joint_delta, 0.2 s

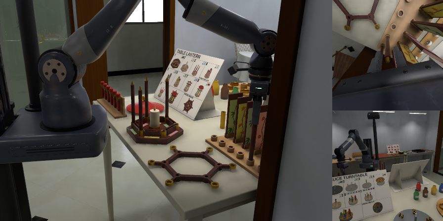R joints 12 53 60 0 66 17, 620 -114 171, 0 0 -100, 47 88 0, 33. Torso joints 541. Base. Camera 216 -892 483, 16 93 -33, 99 -16 1

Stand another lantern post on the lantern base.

R500503503500494500500 B500500500
